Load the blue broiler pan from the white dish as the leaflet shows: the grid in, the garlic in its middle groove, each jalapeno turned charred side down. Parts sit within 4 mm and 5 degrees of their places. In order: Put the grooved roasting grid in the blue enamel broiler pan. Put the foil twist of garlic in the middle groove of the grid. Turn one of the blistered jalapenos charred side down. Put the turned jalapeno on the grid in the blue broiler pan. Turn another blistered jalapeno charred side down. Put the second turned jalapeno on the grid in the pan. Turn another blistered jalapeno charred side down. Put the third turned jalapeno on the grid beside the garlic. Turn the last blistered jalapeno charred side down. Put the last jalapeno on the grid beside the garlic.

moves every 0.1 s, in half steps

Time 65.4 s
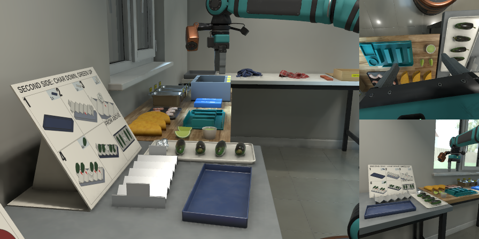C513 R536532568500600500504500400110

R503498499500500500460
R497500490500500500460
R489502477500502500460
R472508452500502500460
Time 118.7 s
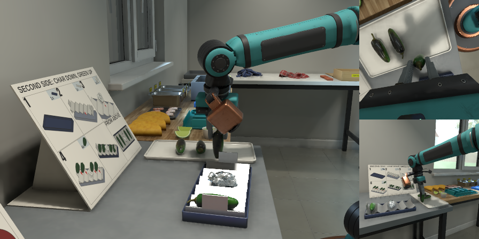C513 R527571493506598520597500474031

R492512468453500513500
R492518469450500514500
R494520475453500513500
R498516489
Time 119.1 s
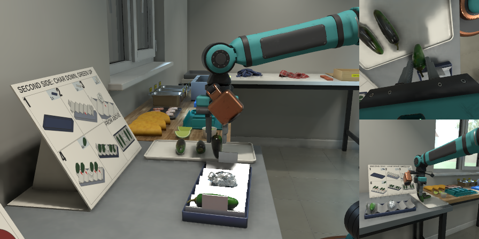C513 R526573488499600494597499474032

R504512508485500505500
R511508534509500499500
R518506557524500493500
R521504571533500490500
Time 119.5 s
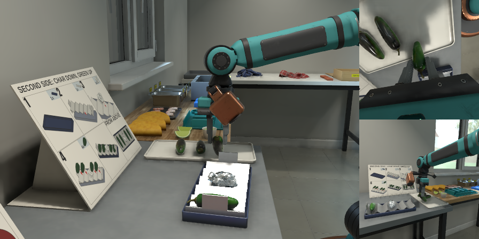C513 R527575493500600497597500474031

R522504576538500490500
R518512564534498489500
R513522547526496488500
R507530524515496486500
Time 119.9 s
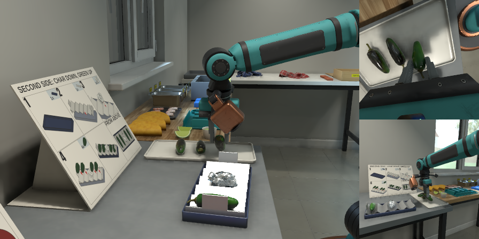C513 R529578503506599514597498475032

R502536505506496483500
R502534494500498483500
R501532492496500482500
R501524492495502483500
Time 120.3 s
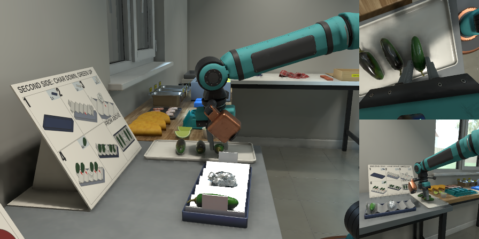C513 R529583502515598515597489476032

R502516494495504483510
R501510498498504489508
hold
R503500499499502497500
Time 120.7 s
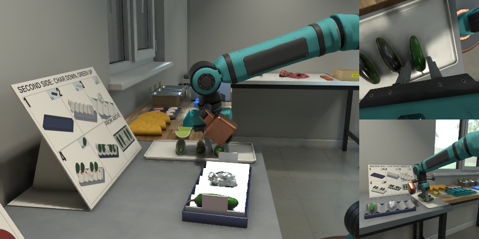C513 R529585502521597513595483475040

R502498501499500502500
R502496511502500513500
R502494524502500524497
R509494546495502532500
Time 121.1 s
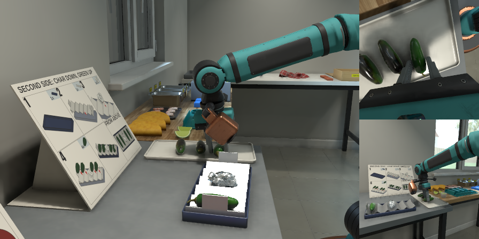C513 R529585504514598513596490475037

R514494562484502533500
R516496567479502524500
R517498559479500516500
R512498538486500510500
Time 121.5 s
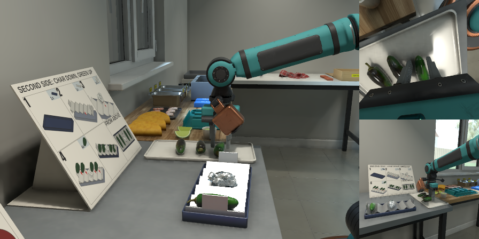C513 R532584514501600503597499474037

R508498520
hold
hold
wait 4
R502498501498498499500
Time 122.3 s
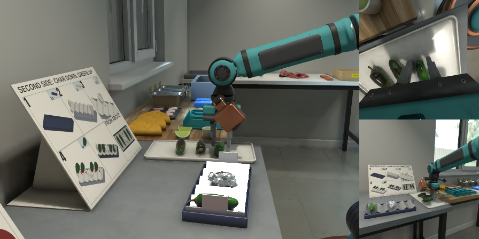C513 R532584515500600500597500474037

R503498503498498499484
hold
hold
hold
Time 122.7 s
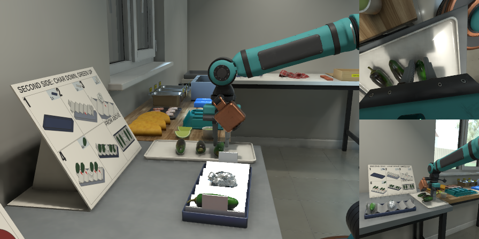C513 R532584516500600500597500475024

hold
R503498499500500500495
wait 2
R503488499
R503474499
R501452498
R502434494500504500500
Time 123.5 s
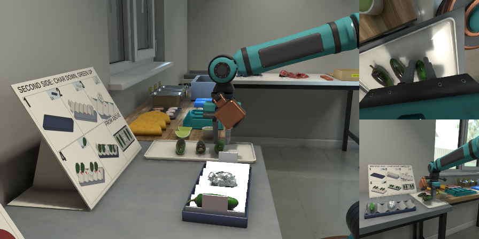C513 R533582515500600500597500475024

R503424480500516500500
R507426462500532500500
R507440437502552501500
R512460413503570499500
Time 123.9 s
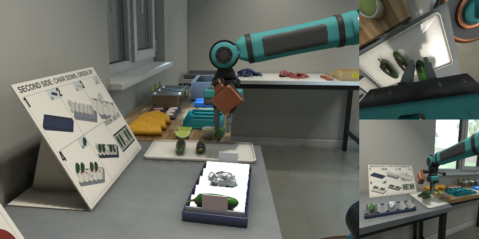C513 R533571511500600500592500461024

R515476393501586498500
R514486382501596498500
R517492374501600498500
R518496373501604498500
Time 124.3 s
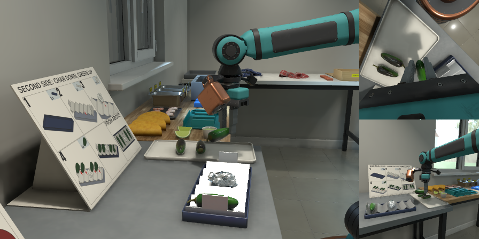C513 R535568493502600501563500422024

R518498371501604498500
R518500373501604498500
R517504381498596499500
R515506393498586499500
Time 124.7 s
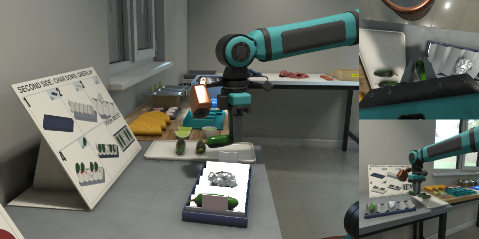C513 R537568473504600501511500401024

R513506415498568499500
R509506439498550499500
R506504464
R504500482498514499500
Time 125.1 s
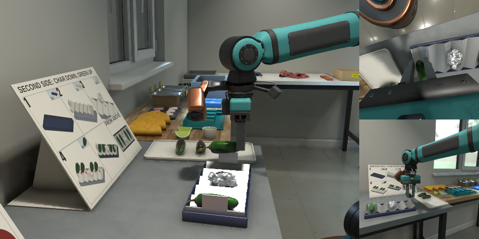C513 R538569462504600499480500402024

hold
hold
hold
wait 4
R502514501502502501500
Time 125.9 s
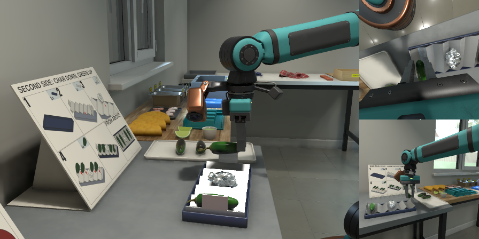C513 R538569461504600498477499403024

R501530503
R501550503
R501560503500502500500
R504554501
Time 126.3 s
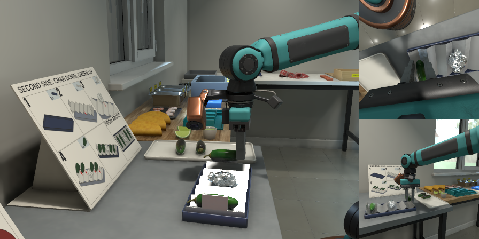C513 R538576461504600499476500403024

R504538501500500500510
R504520501500500500503
R502508501
hold
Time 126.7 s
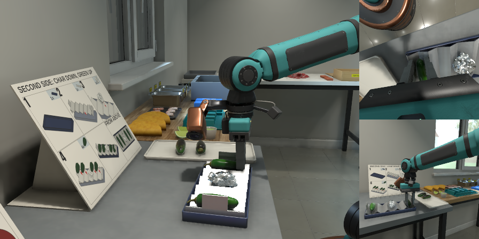C513 R539581461505600499476500403027

hold
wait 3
R502494501
R502488501
R502476501
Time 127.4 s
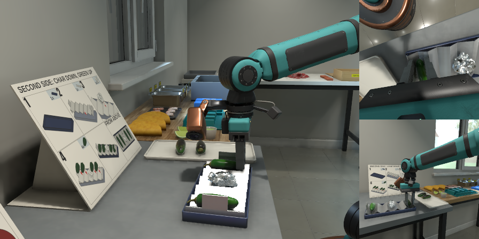C513 R538580461505600499476500403027

R502466501
R501458503500498500500
R497454508500494500513
R488456521500482500500
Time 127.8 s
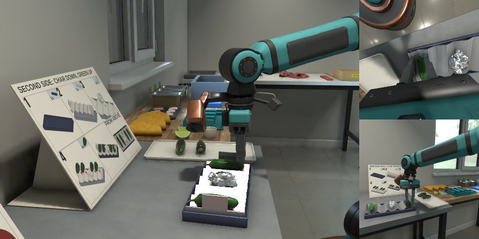C513 R538575461504600499477500403027

R478460539500468500500
R461472563499448502500
R448482581501430503500
R437490599501416503500
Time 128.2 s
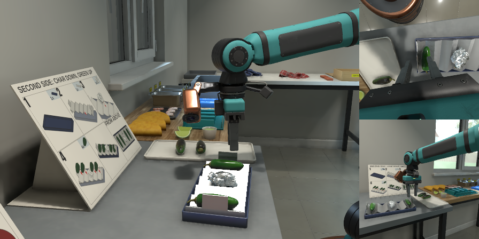C513 R533570469504600500501500400040

R432494608501408503500
R428496613499402502500
R430498615499400504500
R428498614499400504500
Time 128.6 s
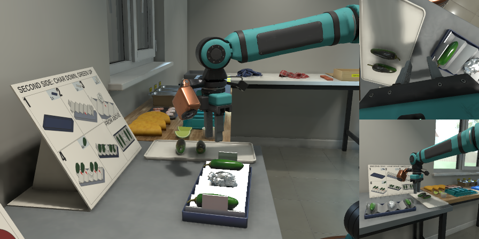C513 R522569486502600501551499414040

R428498614499400504500
R428498614499400502500
R428500613499402502500
R434498604499410502500
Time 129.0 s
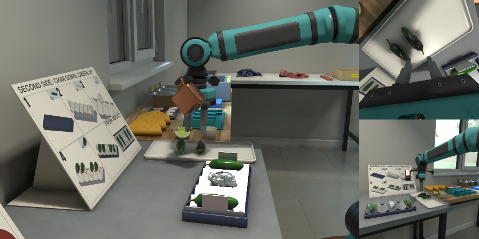C513 R510569505501600500588500453040

R443498590499420502500
R456498569500438500500
R469498551502456501500
R483498530502474501500
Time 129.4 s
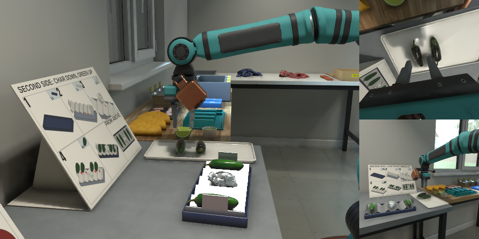C513 R502570517500600499599500489040

hold
hold
hold
hold
hold
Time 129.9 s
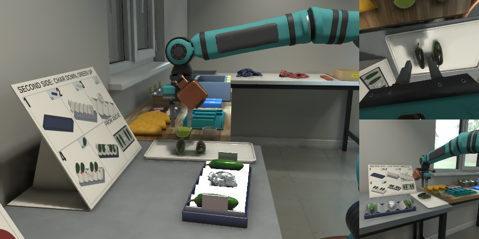C513 R501569519500600500600500495040

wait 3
R503510503486500510500
R506522508471500522500
R509538516452496538500
R512548519440494549500
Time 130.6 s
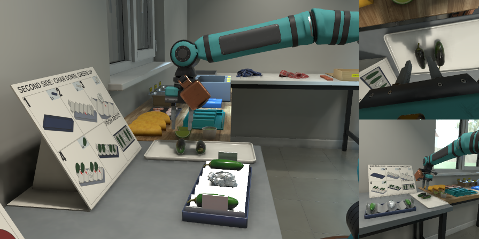C513 R501573520491599487600508495040

R506554513445494548500
R500556506456494540500
R493548495474496525500
R494536492486498514497
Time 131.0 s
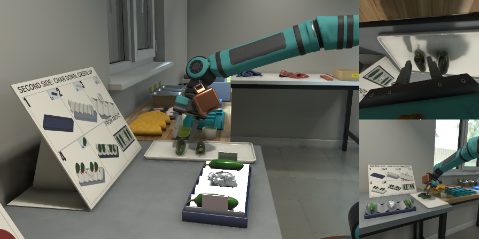C513 R501582521471588462596529494040

R496520492494500506496
hold
R501502498500500500497
hold
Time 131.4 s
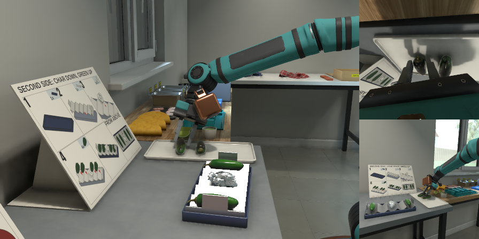C513 R501584520469586459595531493033

R501498498500500500497
hold
hold
hold
hold
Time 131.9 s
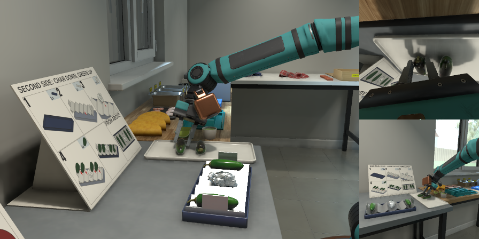C513 R501585520469586459595531493031

R503490499518500491500
R503484497536502483500
R502474488553504476500
R501468479565506472500
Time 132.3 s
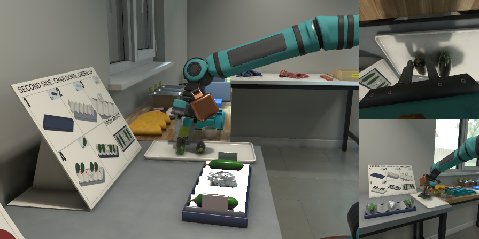C513 R501583520477594477597523497031

R500462475572508470500
R500458470574510471500
R499458468576514472500
R497460465575514474500
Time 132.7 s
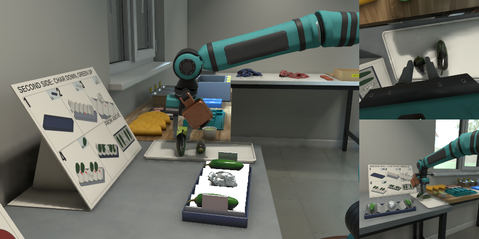C513 R501577515493598517600507497031

R497464465573514479500
R497468465567512485500
R499476466548508491500
R500486464527504495500
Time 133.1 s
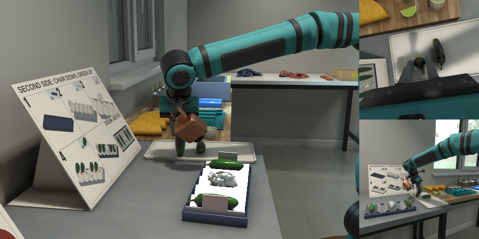C513 R500573509503588548600500493031

R499490466
R499492466503500499500
R500490464487500500500
R500490464474500501500
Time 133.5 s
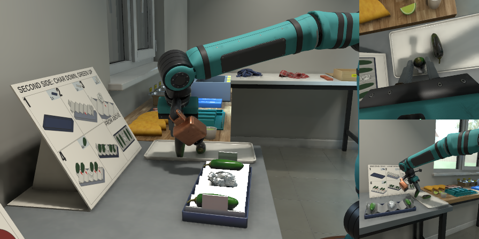C513 R500572504504588548600500492031

R499490461461500503496
R499494461454500503509
R499500461452500504500
R499504461449500505500
